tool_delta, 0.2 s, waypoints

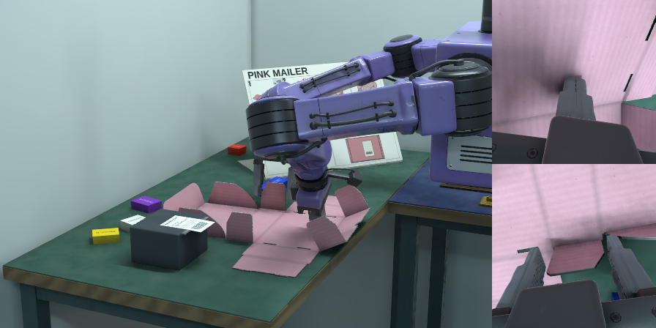R 61 588 1799, -8 98 -19, -93 -1 36, 70. L 151 616 1663, 15 90 40, 33 -43 84, 0. Base. Camera 632, 0 28 96, 100 1 0

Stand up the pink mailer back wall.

R498499501501500502500 L500496511500499500505 B500500499
